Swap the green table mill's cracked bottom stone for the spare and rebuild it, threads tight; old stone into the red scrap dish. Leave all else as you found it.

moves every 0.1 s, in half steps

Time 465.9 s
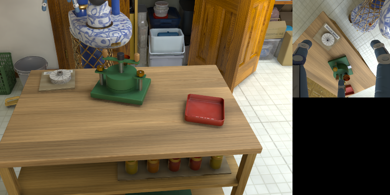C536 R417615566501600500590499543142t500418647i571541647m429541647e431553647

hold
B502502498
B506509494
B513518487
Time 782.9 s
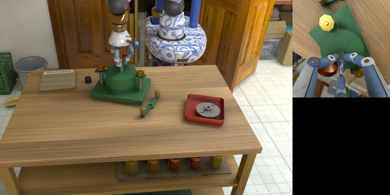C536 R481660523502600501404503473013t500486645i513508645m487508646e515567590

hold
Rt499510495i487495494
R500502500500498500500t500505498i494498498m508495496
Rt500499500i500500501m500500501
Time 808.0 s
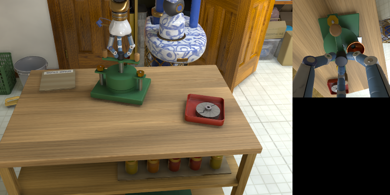C536 R481648523501600500576499565028t500478646i519511646m481511646e501568600

R500500500500496500500t500499500i496498500m504497500
Ri501500500m504497500
Rt500504499i495497498m505497498
R500500500500524500500t500511496i488493494m511494494
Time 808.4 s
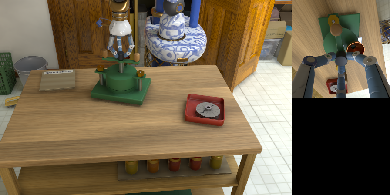C536 R481649523501600500577499564025t500478646i519510647m484510647e501568600

R500500500500558500500t500513495i485492492m514492492
R500500500500590500500t500510496i487493494m511493494
R500498500500608500500t500510496i486493493m512493493
R500498500500616500500t500512495i485492492m514492492e516494494
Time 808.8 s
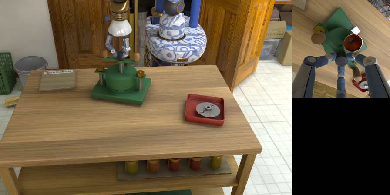C536 R481649522501600500600499502023t500479646i517510646m484509646e505567599

R501498501500618500500t500513494i483491491m516492491
R501498501500618500500
R501498501500618500500
R501498501500620500500t500513494i484490491m517492491
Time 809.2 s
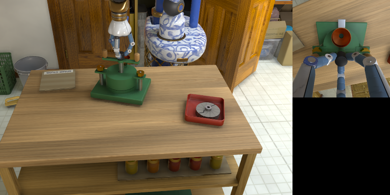C536 R481649522501600500565499424023t500480646i517510646m484509646e509566597

R503498500500620500500
R503498500500620500500
R503496500500618500500
R503496500500618500500
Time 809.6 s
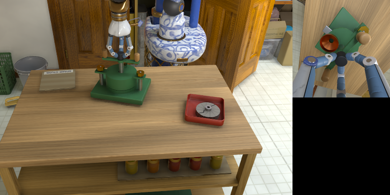C536 R481649522501600500483500401023t500480646i517510646m484509646e513565595

R503498500500620500500
R504496499500618500500
R504496499500618500500
R504496499500618500500
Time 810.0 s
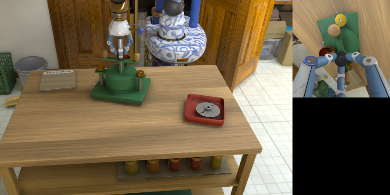C536 R481649523501600501413501450023t500480646i517510646m484509646e517565593

R504496499500618500500e512498495
R503496497500618500500
R501496499500620500500
R503496497499618501500
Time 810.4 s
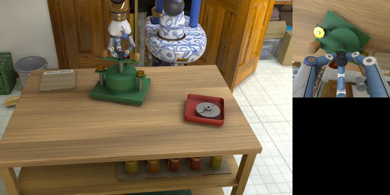C536 R481649523501600500406501534023t500480646i517510646m484509646e520565591

R503496497499618501500
R501496499500618500500
R501496499500620500500t500511495i485490492m516492491
R501496499500602500500t500505498i493496497m507497497
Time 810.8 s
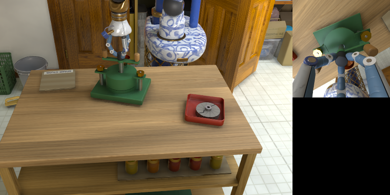C536 R481649523501600500465501594023t500480646i517511646m484510646e524565589

R501496499500582500500t500499500i500501500m499500500
R501496499500550500500i500501500m499500500
R500498500t500498500i501501500m498500500
Rt500498500m498501500
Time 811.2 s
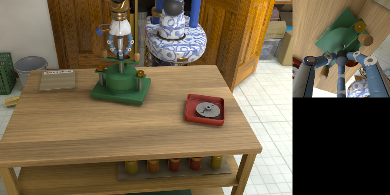C536 R481649522501600499495501600028t500478646i520512647m482511647e526565588

Rt500496500i502501499m497502500
Rt500494500i505503499m494504499
Ri505502500m494503500
R500500500500480500500
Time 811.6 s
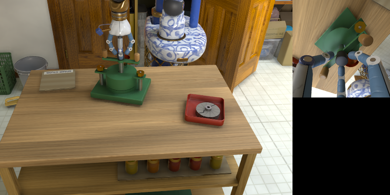C536 R481649522501600500493501600039t500472646i524514646m476514646e526565588

R500500500500446500500
R500500500500414500500
R500498500500394500500t500499501
R500498500500384500500
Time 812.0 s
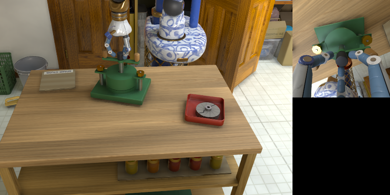C536 R481649522501600500433501575041t500471646i525514647m475514647e524565589

R500500500500382500500e478498515
R500500500500382500500
R499500501499382499500
R500500500499382499500
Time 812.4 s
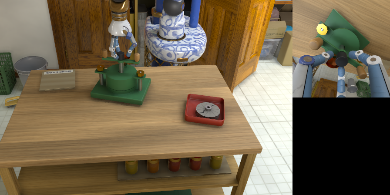C536 R481649522501600500400501496041t500471647i525514647m475514647e520564591

R500500500500380500500
R500500500500382500500
R500500500499380499500
R500500500499382499500
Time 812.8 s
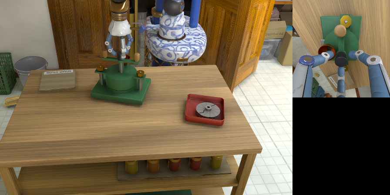C536 R481649522501600500439501421041t500471647i525514647m475514647e516564593

R500500500500382500500
R500500500500380500500
R500498500500382500500e477504513
R500500500500382500500
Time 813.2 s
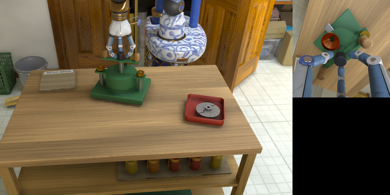C536 R481649522501600500522500402041t500471647i525514647m475514647e512565595

R500500500500382500500
R500500500500382500500
R500500500500380500500
R500500500500380500500
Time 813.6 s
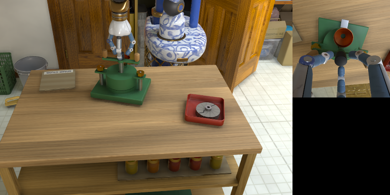C536 R481649522501600500589499455041t500471647i525514647m475514647e508566597

R500500500500382500500t500501500m501500500
R500500500500384500500t500506500i496497500m505497500
R500500500500382500500e473512512
R500500500500394500500t500506500i496497500
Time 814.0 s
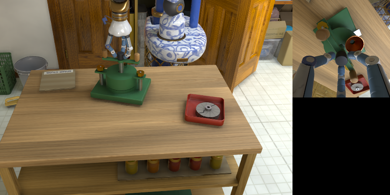C536 R481649522501600500592499538032t500476647i522512647m479512647e503568599

R499500501501416499500t500506500i495498500m505497500
R501500501500446500500t500506500i495498500m505497500
R500500500500478500500t500501500i495498500
Rt500502499i499499499m501499499
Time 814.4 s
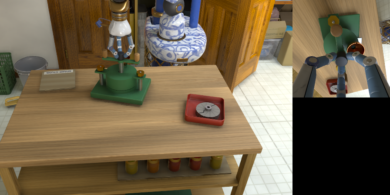C536 R481649523501600500575499566026t500479648i519511647m482510647e500569600

Rt500508496i492495496m508496496
Rt500514494i486491492m514492492
R501500499500522500500t500516493i482489490m518490490
R503498500500554500500
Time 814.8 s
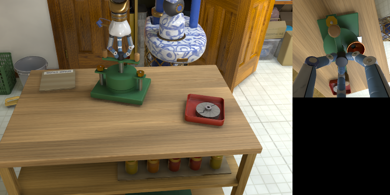C536 R481649522501600500582499557023t500481647i518509646m484510646e501569600

R503498500500584500500i482491491
R503498500499606501500m516489491
R503498500499618501500
R503498500500620500500
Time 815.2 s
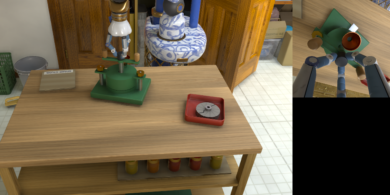C536 R481649523501600500598499482023t500481647i518509646m484509646e505567598

R501498499500620500500
R501498499500620500500
R503498500500622500500
R501498499500620500500
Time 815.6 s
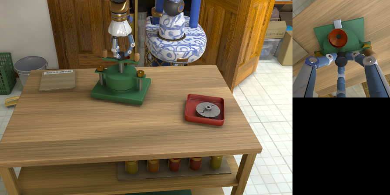C536 R481649523501600500549500413023t500481647i517509646m483509646e510566596

R501498499500618500500e513496494
R501498499500618500500
R501498499500620500500
R501496499500620500500
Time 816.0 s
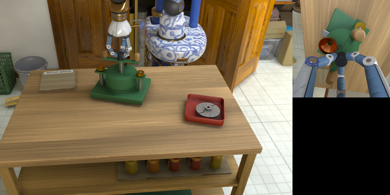C536 R481649523501600500465501406023t500481647i517509646m483509646e514565594

R501496499500618500500
R501498499500620500500
R501498499499618501500
R501496499499618501500
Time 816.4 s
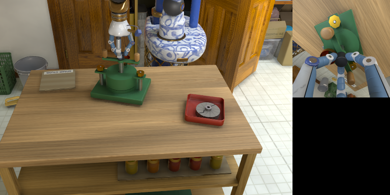C536 R481649522501600500406501467023t500481647i517510646m483509646e518565592

R501496499500618500500
R501498499500620500500
R500496500500620500500
R500496500500620500500
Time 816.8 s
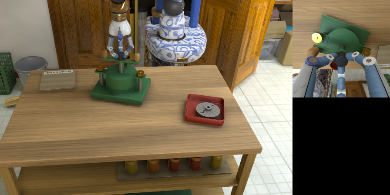C536 R481649522501600500415501552023t500481647i517510646m483510647e522565590

R500498500500618500500e512500492
R501496501500620500500i484491491m517489490
R501496501501604499500t500507497i492496496m508495496
R503498500501584499500t500499500i499500500m499500500
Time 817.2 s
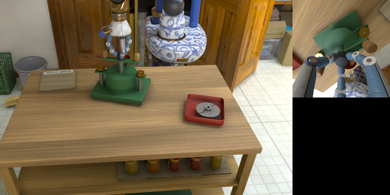C536 R481649522502600500478501598024t500481647i518511646m483510647e525565588

R501498501501554501500i500501500m499500500
R501498501t500498500i500501500m498500500
R501498501500504500500t500498500i501501500m498501500
Rt500497500i501501500m497501500
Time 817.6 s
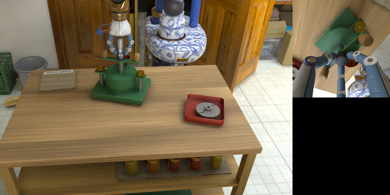C536 R481649522501600500495500600029t500478647i521512647m481511647e526565588

Rt500493500i506504499m494503500
hold
Ri504502500
R500500500500496500500i501500500
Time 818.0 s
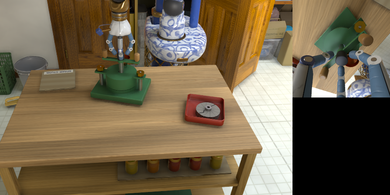C536 R481649522501600500495500600041t500472647i525515647m476514647e526565588

R500500500500470500500
R500500500500436500500
R500500500500406500500
R500500500500390500500
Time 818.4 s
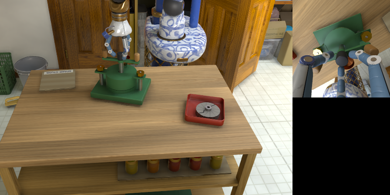C536 R481649522501600500445500584041t500472647i525514647m475514647e524565588

R500498500500384500500
R500498500499382499500
R500500500499382499500
R499500499499380501500e478500515
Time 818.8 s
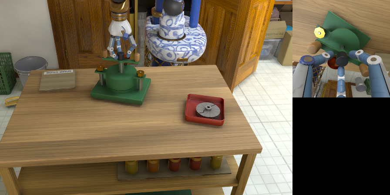C536 R481649522501600500401501513041t500472647i525514647m475514647e521564590

R500500500499382501500
R499500501500380500500
R499500501501380499500
R500500500501382499500
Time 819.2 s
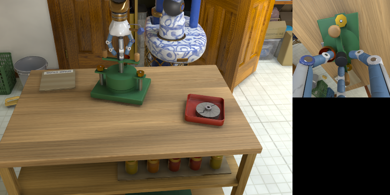C536 R481649522501600500427501431041t500472647i525514647m475514647e517565593

R500500500499382499500
R500500500499380499500
R500500500500380500500
R500500500500382500500
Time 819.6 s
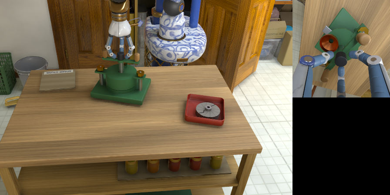C536 R481649522501600500507500400041t500472647i525514647m475514647e513565595

R500500500500382500500e475504512
R500500500500382500500
R500500500500380500500
R501500499500382500500
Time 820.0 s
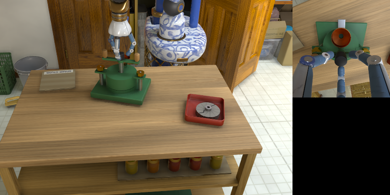C536 R481649522501600500581499441041t500472647i525514647m475514647e508566597

R500500500500382500500
R500500500500382500500t500503500i498499500m503499500
R500500500500380500500t500506500i496498500m505497500
R500500500500384500500i496498500e473512512
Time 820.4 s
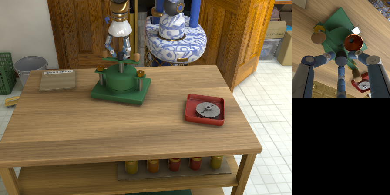C536 R481649522501600500597499525035t500476647i523513647m478513647e504567599

R500500500500402500500t500506500i496498500m505497500
R500500500500424500500t500506500i496498500m505497500
R500500500500456500500t500506500i496498500m505497500
Rt500501499i496498500m505497499
